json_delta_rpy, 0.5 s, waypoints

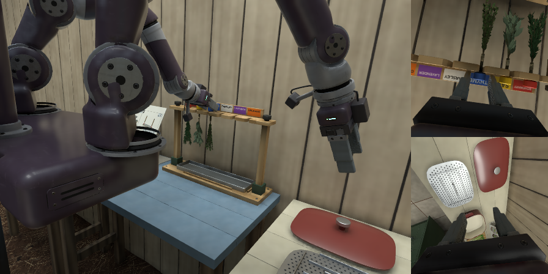R 364 -490 1120, 31 -31 -90, 95 0 32, 60. L 623 34 1129, 90 0 -43, 0 100 1, 40. Base. Camera -201 -537 1277, 79 56 -26, 59 -81 5

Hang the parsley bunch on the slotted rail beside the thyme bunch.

{"right": {"position": {"x": 0.2, "y": -0.2, "z": -0.1}, "rotation": {"roll": -0.1, "pitch": 0.0, "yaw": 0.0}}, "left": {"position": {"x": -32.5, "y": 5.4, "z": 5.4}, "rotation": {"roll": 0.6, "pitch": 0.2, "yaw": -0.3}}}
